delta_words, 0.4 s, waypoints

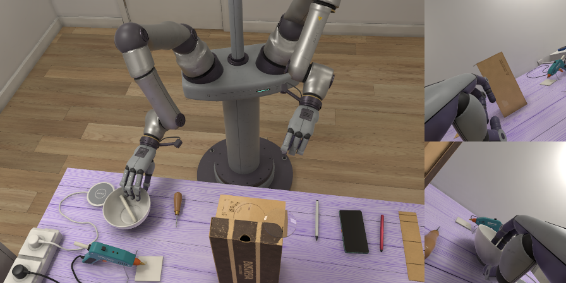R -328 1044 681, -20 81 -56, -28 -59 -75, 40, tips 16 23 136, 25 79 138, 5 79 138, -14 80 134. L 130 907 694, -33 85 -42, 21 50 84, 9, tips 17 -29 113, 25 -73 114, 5 -36 99, -11 -30 88. Camera 1095, -7 76 64, 100 9 0

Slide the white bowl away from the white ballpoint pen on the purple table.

R right 2 up 11 away 3 ccw 1t501499500i500500500m500500500r500500500 L right 0 open 1t500501500i500500500m500500499r500500500
